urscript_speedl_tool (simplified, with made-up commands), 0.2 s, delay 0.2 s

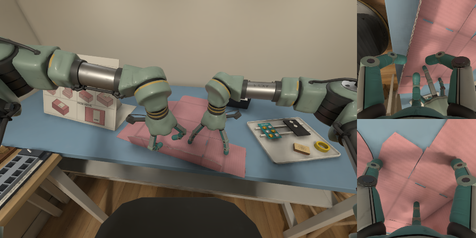R 129 465 403, 0 100 0, -36 0 -93, 142, tips 0 -82 146, 72 42 146, -72 41 147. L -45 397 345, 7 98 21, -46 -15 88, 42, tips 0 28 133, 26 -15 134, -25 -15 133. Base. Head 0 41. Camera 478, 0 66 75, 100 0 0

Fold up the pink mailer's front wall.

right: speedl(in_tool([0.000, 0.000, 0.000, 0.00, 0.00, 0.00]), a=5)
right: rq_move(14)
right: set_thumb([0.000, 0.000, 0.000])
right: set_index([-0.005, -0.002, -0.002])
right: set_middle([0.000, 0.000, 0.000])
left: speedl(in_tool([0.002, 0.003, 0.001, -0.01, 0.02, 0.03]), a=5)
left: rq_move(180)
left: set_thumb([0.000, 0.000, 0.000])
left: set_index([0.000, 0.000, 0.000])
left: set_middle([0.000, 0.000, 0.000])
set_base([0.000, 0.000, 0.00])
set_head([0.00, 0.00])
